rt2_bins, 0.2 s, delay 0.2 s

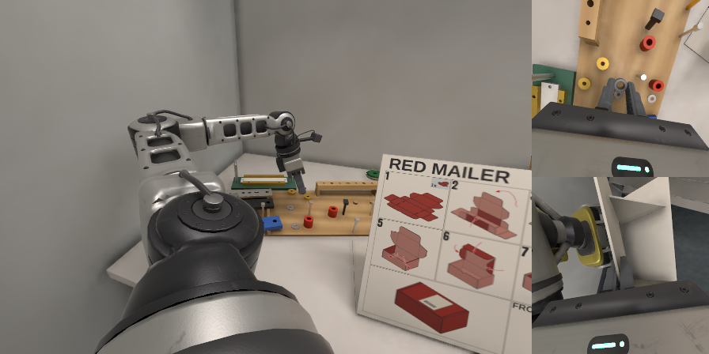R 242 -111 174, -46 35 -82, 87 0 -49, 3. L 318 556 83, 33 -9 -94, -29 -96 -1, 21. Base. Head 74 29. Camera 66 87 405, 25 84 -48, 96 -28 0

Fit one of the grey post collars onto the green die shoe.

0 128 128 128 128 128 128 255 133 161 143 127 128 130 255 128 128 128 128 128
